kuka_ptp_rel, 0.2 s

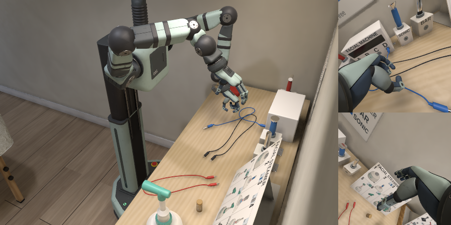R joints 152 31 50 100 61 -17 -24, 530 -188 451, 0 0 -100, 100 0 0, 81, tips 13 -10 103, 18 89 104, 3 90 105, -11 90 102. L joints 116 17 1 125 -15 42 -6, 432 178 88, 1 -35 -94, -98 -19 6, 13, tips 14 -21 91, 14 -57 92, 5 -36 62, -8 -34 55. Torso joints 811. Base. Camera 775 -1065 1073, -39 69 -61, 88 47 -4

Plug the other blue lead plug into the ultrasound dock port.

L: PTP_REL {A1 -1.55, A2 2.42, A3 -3.54, A4 -0.18, A5 -10.92, A6 -4.74, A7 -18.63}
L: GRIP(13.1)
